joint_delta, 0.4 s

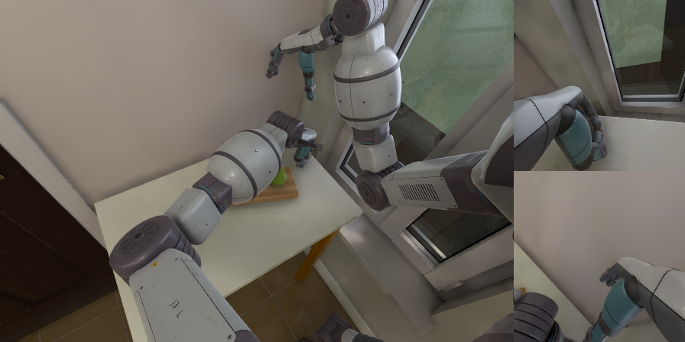R joints 42 20 15 130 25 -115 2, 593 -360 278, 0 0 -100, 100 0 0, 119, tips 21 -14 152, 30 130 154, 6 130 155. L joints 75 0 -87 84 56 -50 14, 492 -387 4, -19 -5 -98, -30 95 0, 0, tips 24 -42 133, 27 -70 136, 9 -54 81. Torso joints 489. Camera 229 197 723, 38 -47 -79, -72 -69 6

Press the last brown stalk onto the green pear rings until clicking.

L513507511524509481505500t501491496i502509496m500498498
